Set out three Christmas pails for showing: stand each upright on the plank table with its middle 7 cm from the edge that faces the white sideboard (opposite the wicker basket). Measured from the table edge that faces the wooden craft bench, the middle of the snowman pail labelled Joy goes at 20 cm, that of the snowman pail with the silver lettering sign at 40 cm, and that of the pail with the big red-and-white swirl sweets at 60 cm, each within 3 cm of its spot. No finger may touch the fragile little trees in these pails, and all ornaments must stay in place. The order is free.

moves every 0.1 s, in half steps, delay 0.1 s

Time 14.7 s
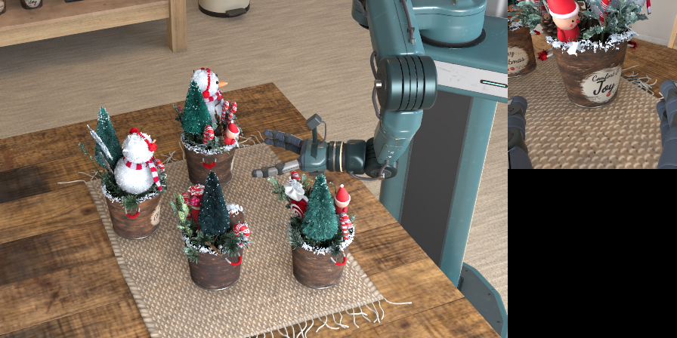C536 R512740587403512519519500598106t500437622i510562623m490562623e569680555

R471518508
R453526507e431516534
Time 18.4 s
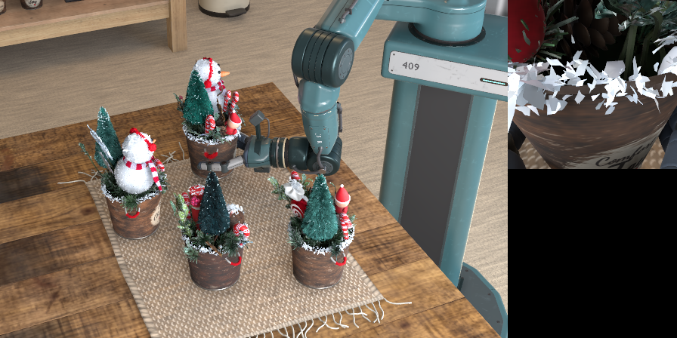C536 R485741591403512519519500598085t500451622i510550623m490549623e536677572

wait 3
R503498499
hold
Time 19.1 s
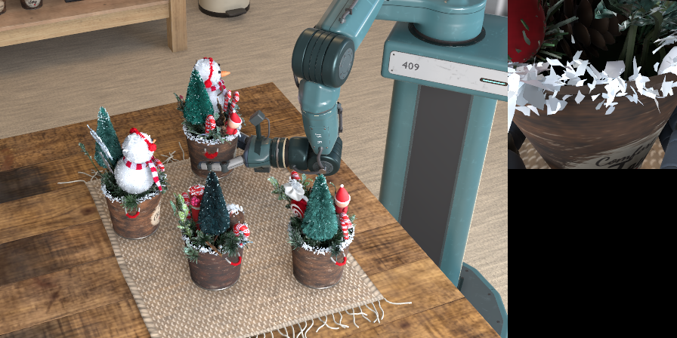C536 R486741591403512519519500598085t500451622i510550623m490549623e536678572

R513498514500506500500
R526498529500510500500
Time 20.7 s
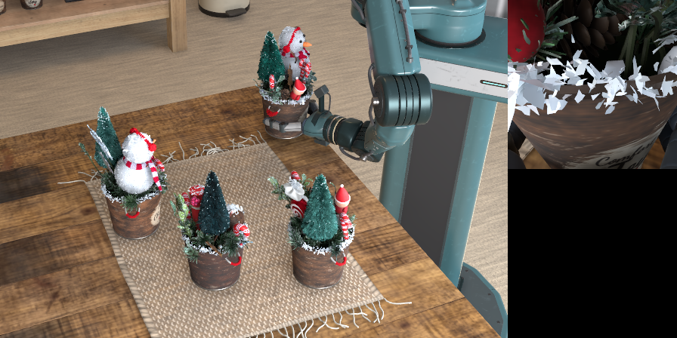C536 R523746634425512565566500575085t500451622i510550623m490549623e570693563

R501508503
R502504501t500523500i500479501m500480501
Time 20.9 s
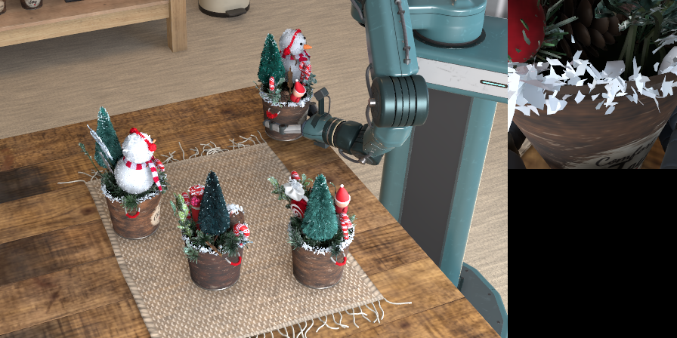C536 R523747634426512566566500575085t500451622i510550623m490549623e569694563

Rt500508501i500493501m500493501
Rt500499500i500501500m500501500
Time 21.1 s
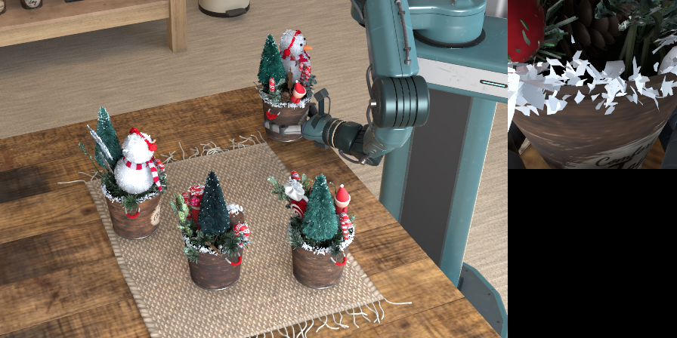C536 R523747634425512566566500575086t500450622i510551623m490549623e570694563

R500500500t500498500i500502500m500502500
Rt500498500i500503500m500503500
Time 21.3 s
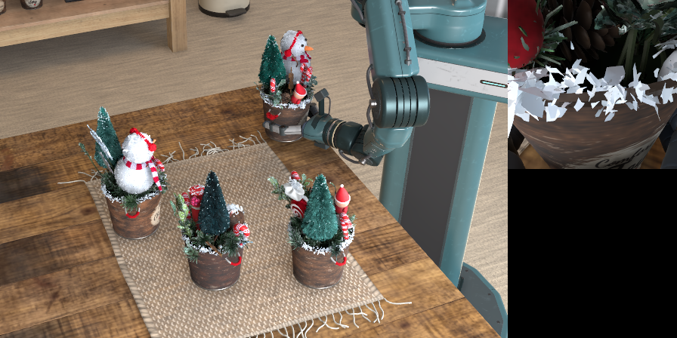C536 R523747634426512566566500575090t500448622i510552623m490551623e570694563

Rt500497500i500504500m500504500
Rt500488500i500511500m500510500
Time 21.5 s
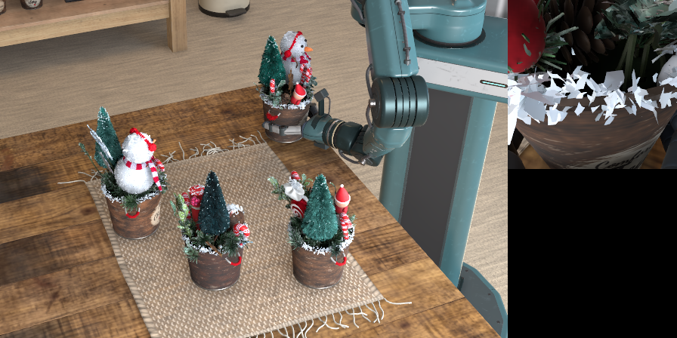C536 R523747634426512566566500575093t500447622i510554623m490553623e569694563

Ri500509500m500510500
Rt500492500i500505500
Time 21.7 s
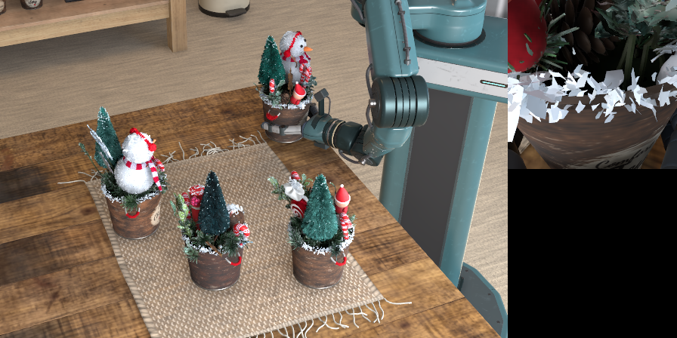C536 R523747634426512566566500575105t500440622i510561623m490558623e569694563

Rt500498500
hold
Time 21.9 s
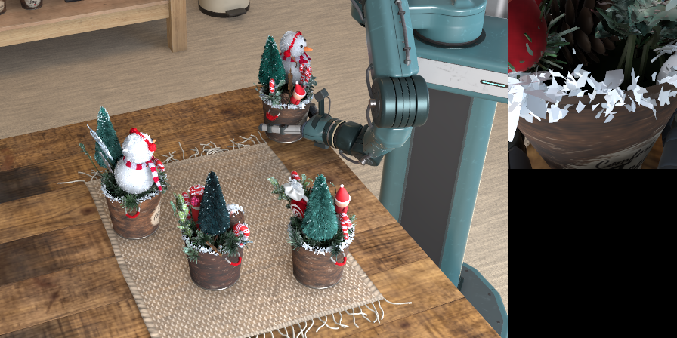C536 R523747634426512566566500575106t500436622i510563623m490563623e570694563

Rt500501500
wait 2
R514498489
R529496474
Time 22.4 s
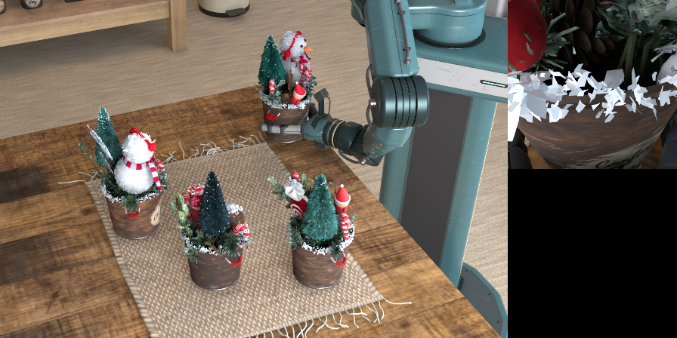C536 R524747634426512566566500575106t500437622i510563623m490563623e574694562

R544494458e611492485
R558494444e607476492
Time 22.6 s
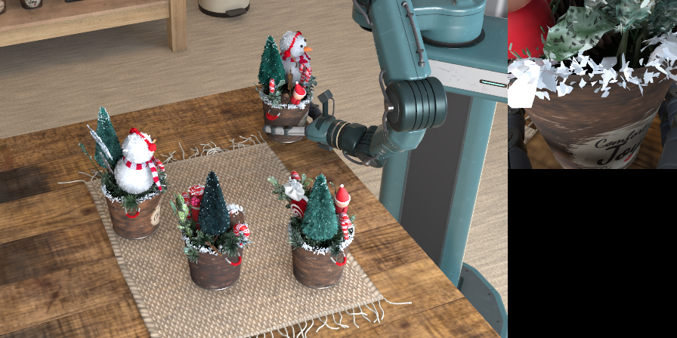C536 R527746630425512565566500575106t500437622i510563623m490563623e586694561

R556498426500500500500e563466483
R545500413500496500500e519464467
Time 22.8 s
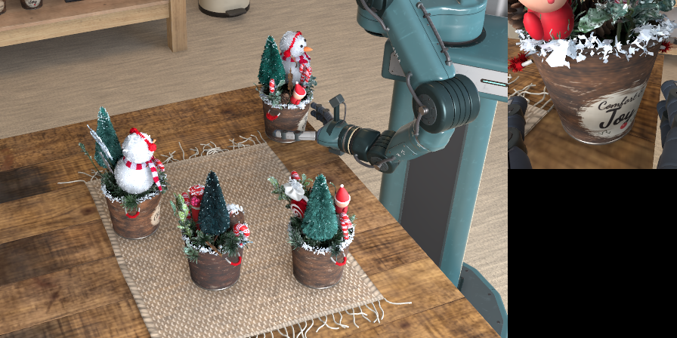C536 R534746623425512565565501576106t500437622i510563623m490563623e594690559

R521500403500492500500e487466460
R495498401500486500500e471474460
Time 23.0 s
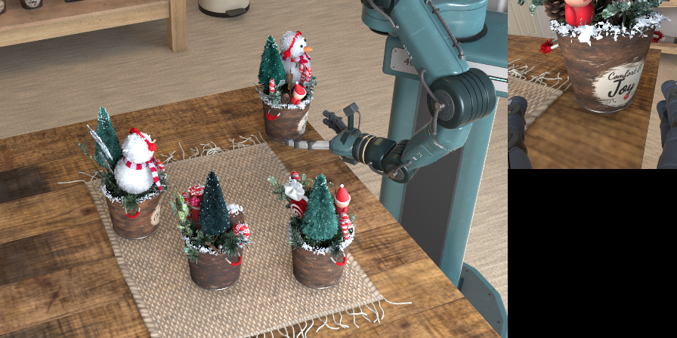C536 R538746615424512564565500576106t500437622i510563623m490563623e594688557

R466496408500476500500e458478476
R443498419500470500500e446488490
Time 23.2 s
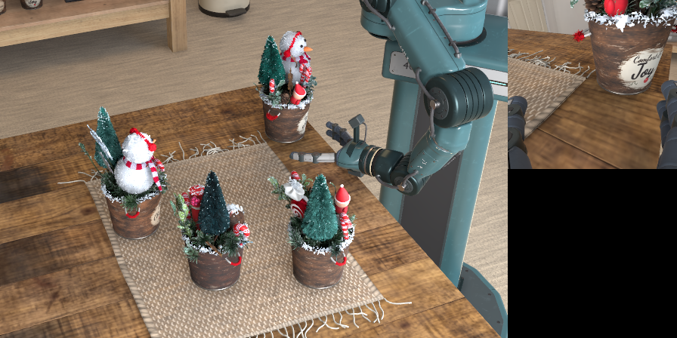C536 R538746604421512561561500579106t500436622i510563623m490563623e591685552

R427498428500468500500e432492496
R419496435500466500500e427494505
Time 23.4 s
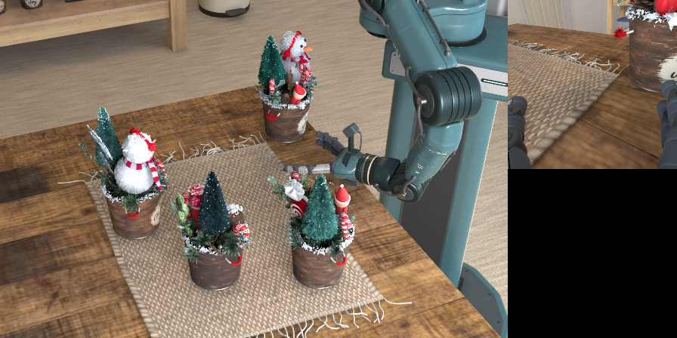C536 R530746592414512550550500587106t500436622i510563623m490563623e580683551

R414498440500464500500
R412498443499464502500
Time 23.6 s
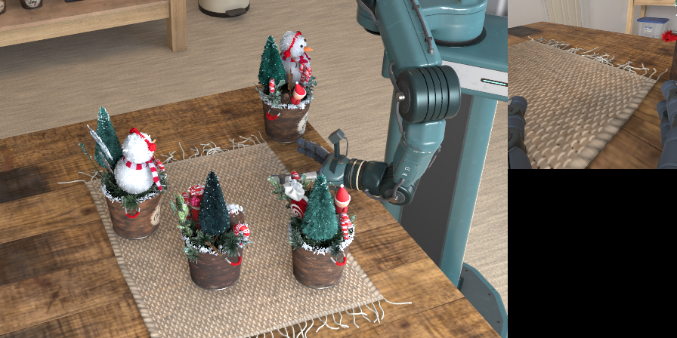C536 R520745585409512539539499592106t500436622i510563623m490563623e571682552

R414498444499464502500
R414498444500462500500
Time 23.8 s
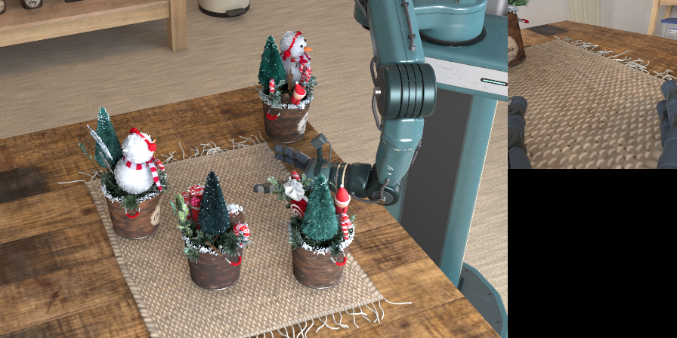C536 R513745580405512530530500595106t500436622i510563623m490563623e567682553

R412498443498462499500
R414498444498462499500
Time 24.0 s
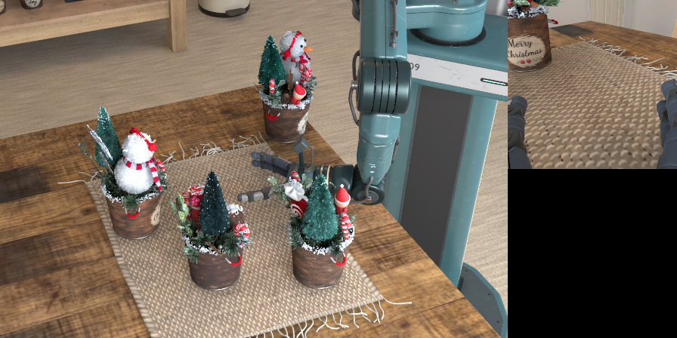C536 R501745572402512514514500599106t500436622i510563623m490563623e553681558

R421498448500464500500
R432498453500468500500
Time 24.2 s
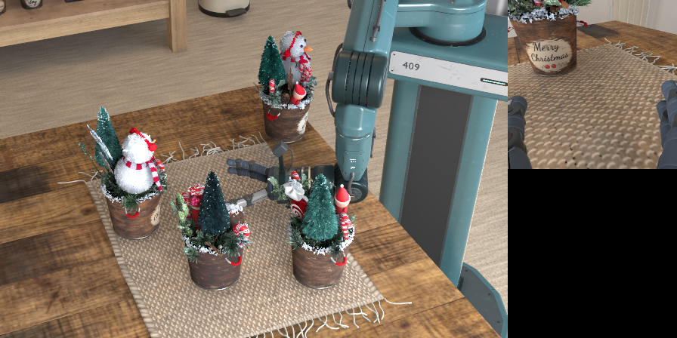C536 R491745565401512501501500600106t500436622i510563623m490563623e545680562

R449498464500476500500
R466498478500484500500
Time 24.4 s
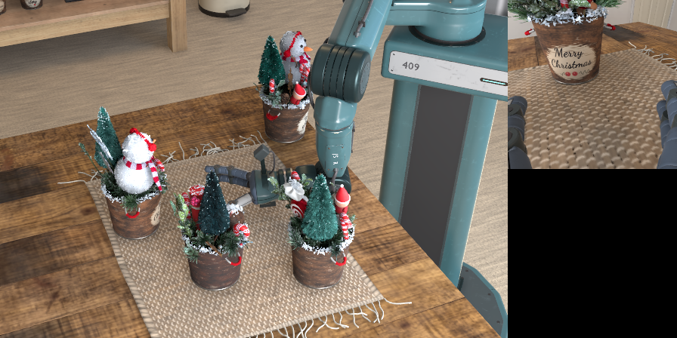C536 R484744560401512491491500600106t500436622i510563623m490563623e540680566

R483500489500490500500
hold
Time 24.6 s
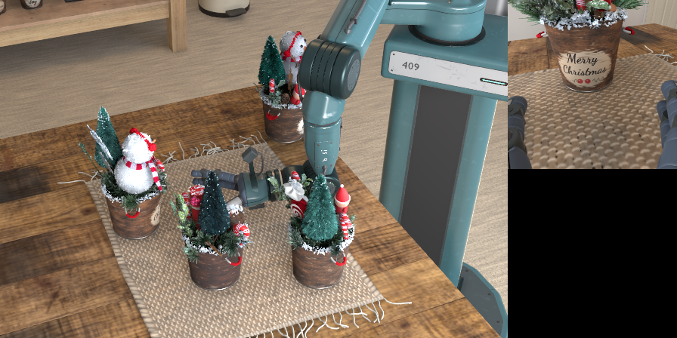C536 R481744558402512486486500599106t500436622i510563623m490563623e538680568

hold
hold
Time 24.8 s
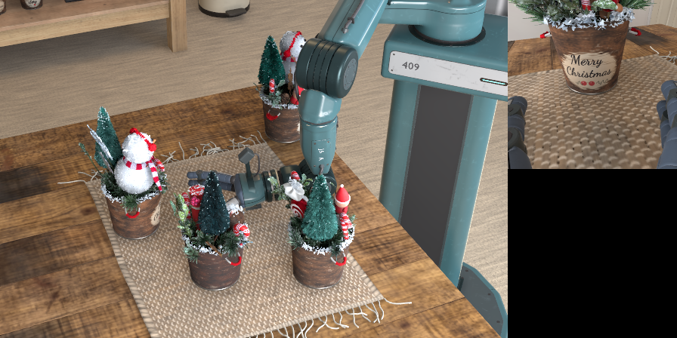C536 R481744557402512486485500599106t500436622i510563623m490563623e538680568

R485500499
R463502497
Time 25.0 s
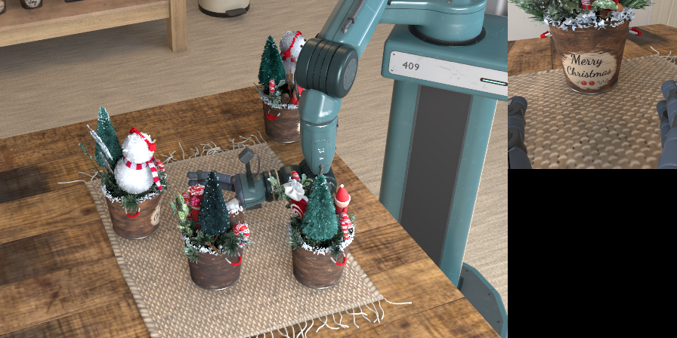C536 R480745557402512485485500599106t500436622i510563623m490563623e537680569

R445508494
R433510490
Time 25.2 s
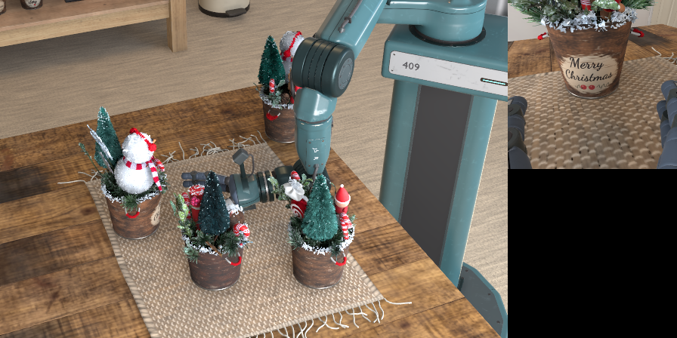C536 R475745557402512485485500599106t500436622i510563623m490563623e533682571

R429508488
R431506489
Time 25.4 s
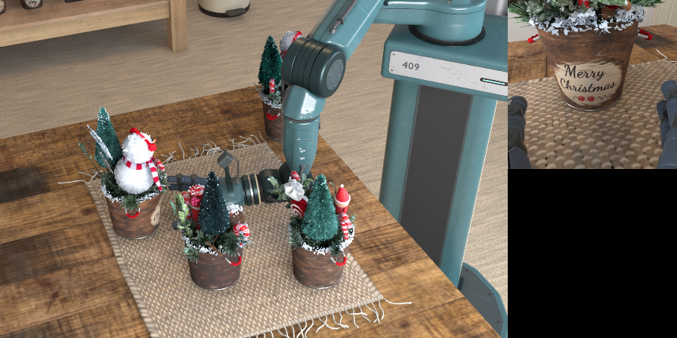C536 R467746556402512486485500599106t500436622i510563623m490563623e530684574

R439502491
R450500492
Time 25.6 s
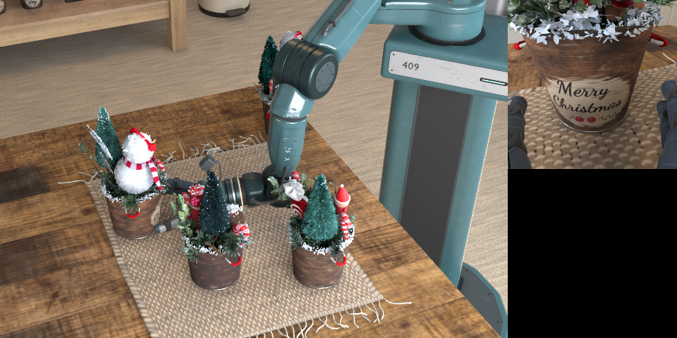C536 R461747555402512486485500599106t500436622i510563623m490563623e529685576

R463498494
R474498498
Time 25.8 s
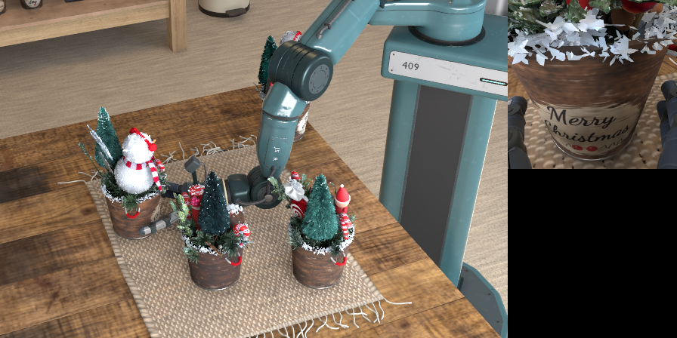C536 R454747554402512486485500599106t500436622i510563623m490563623e527688578

R488498498
hold
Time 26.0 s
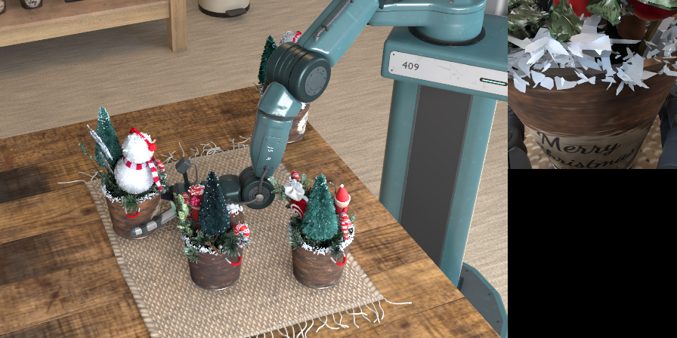C536 R452747553402512485485500599106t500436622i510563623m490563623e526689579

hold
Rt500504500i500495500m500496500
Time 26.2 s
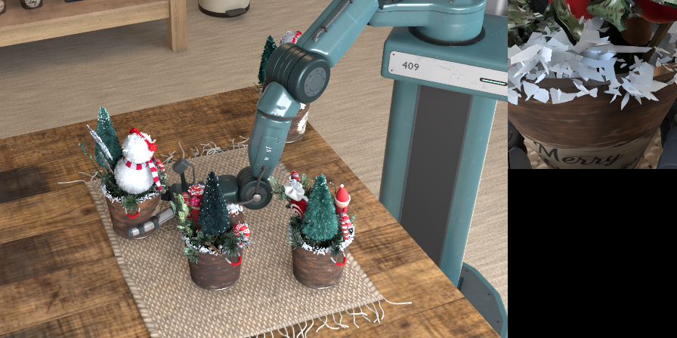C536 R451747553402512485485500599106t500437622i510563623m490563623e526689579

Rt500505500m500495500
Rt500505500i500495500
Rt500504500i500495500m500496500
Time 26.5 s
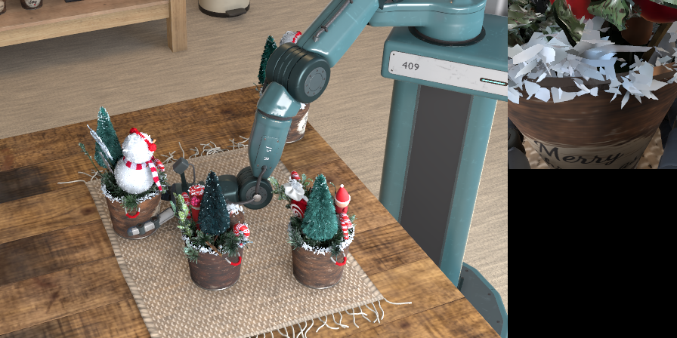C536 R451747553402512485485500599103t500441622i510558623m490558624e526689579

Rt500504500i500495500m500496500
Ri500495500m500496500
Rt500503500i500496500m500496500
Rt500503500i500496500m500496500
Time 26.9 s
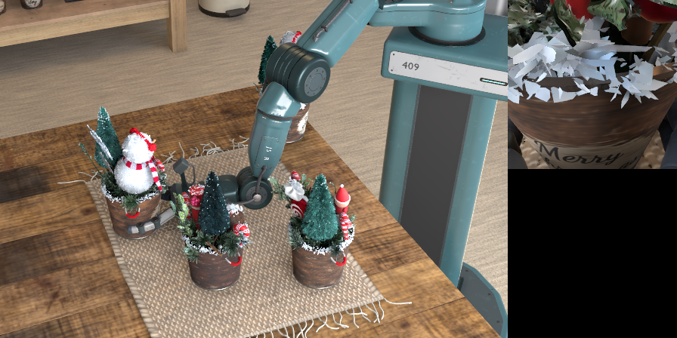C536 R451747553402512485485500599092t500446622i510551623m490552624e526689579

Rt500503500i500496500m500496500
Rt500499500i500501500
Rt500498500i500501500m500496500
hold
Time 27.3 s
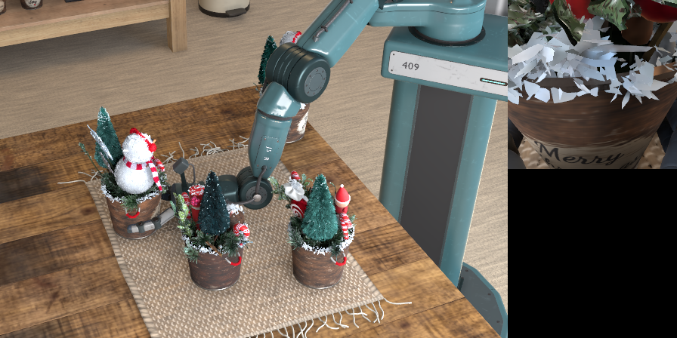C536 R451747553402512485485500599092t500444622i510552623m490549624e526689579

Rm500496500
Rt500508501i500495501
Rt500521502i500485502m500488501
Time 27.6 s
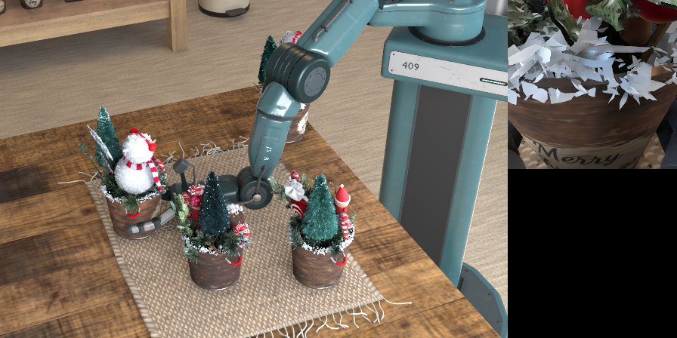C536 R451747553402512485485500599090t500445622i510551623m490548623e526689579

Rt500533500i500477501m500479501
Rt500533499i500475500m500475500
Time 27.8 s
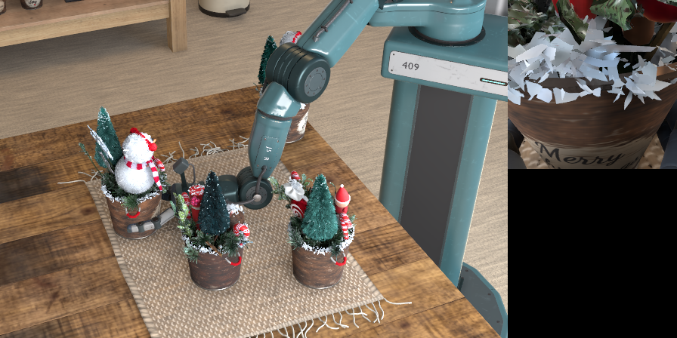C536 R451747553402512485485500599086t500448623i510550624m490548623e526689579

Rt500532498i500473500m500473499
R501496503
R501488503
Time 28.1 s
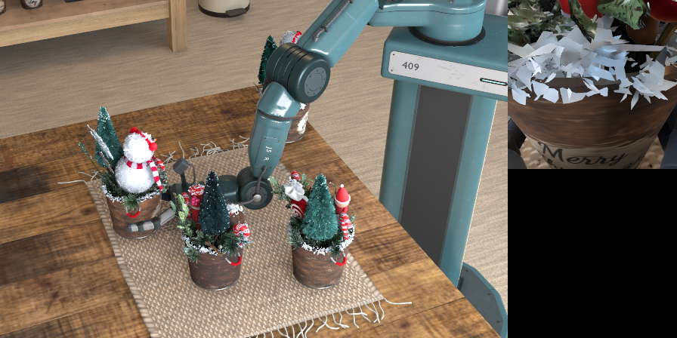C536 R451747553402512485485500599085t500450623i510550624m490548624e526689579

R504480502
R504472502e496476503
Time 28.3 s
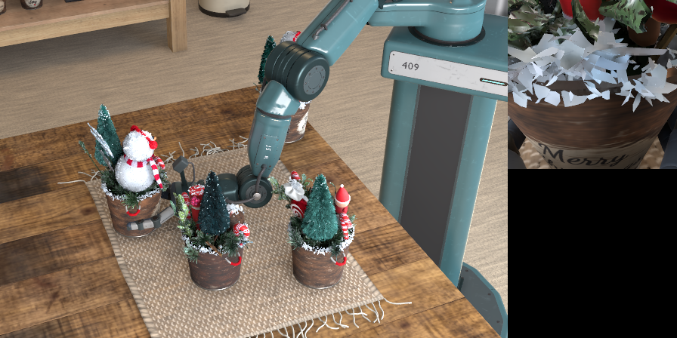C536 R451745553402512485485500599085t500450622i510550624m490548624e525686579

R502470501
R502480501
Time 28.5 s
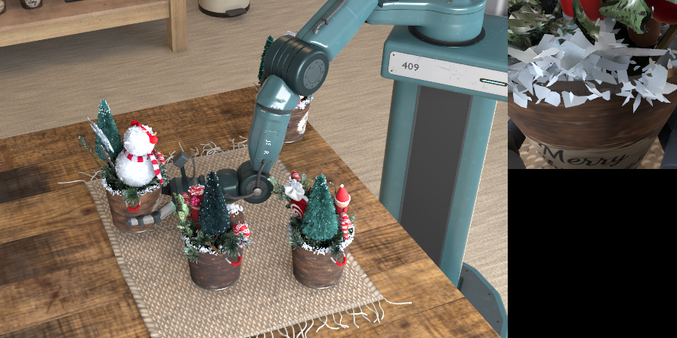C536 R451742553402512485485500599085t500450622i510550624m490548624e525683579

hold
hold
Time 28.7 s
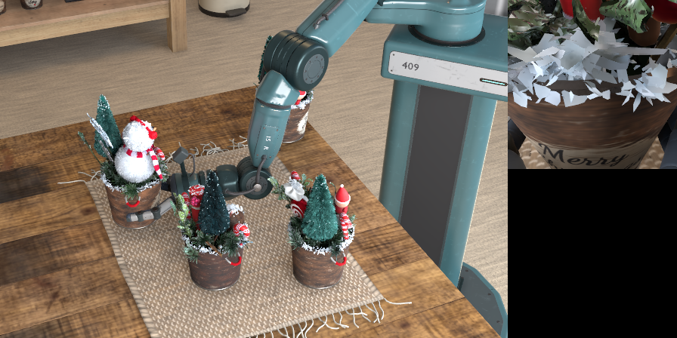C536 R451742553402512485485500599085t500450622i510550624m490548624e525683579

hold
R495498506499506502500
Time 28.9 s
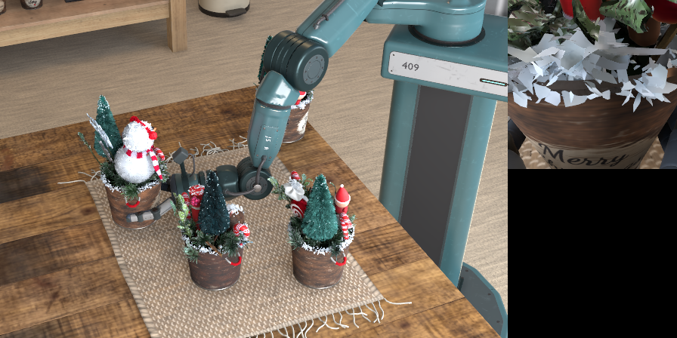C536 R451742553402512485485500599085t500450622i510550624m490548624e525683579

R489498512499512502500
R484500519500518500500
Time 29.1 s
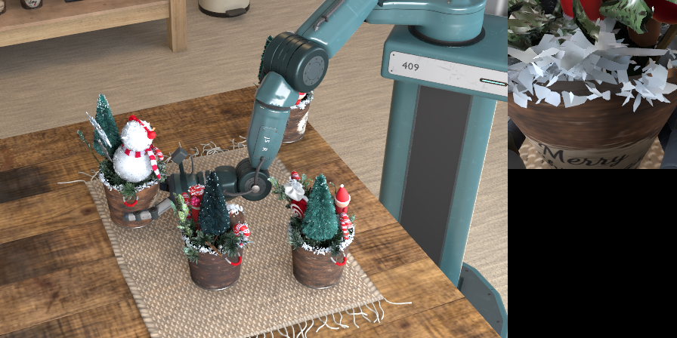C536 R450742554401512490490500599085t500450622i510550624m490548624e525684579

R483500525500524500500
R490500533500530500500
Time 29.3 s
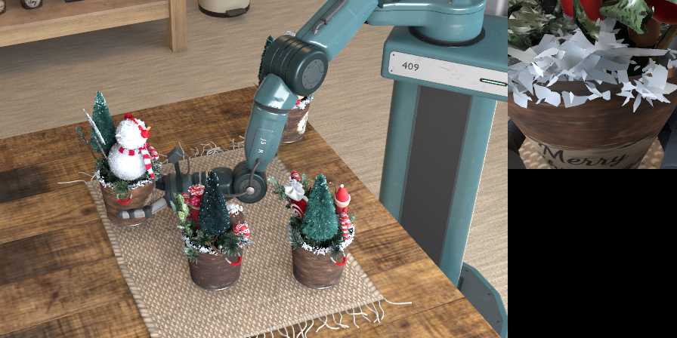C536 R447742557401512498498500600085t500450622i510550624m490548624e525685578

R501500541500534500500
R525498551500532500500
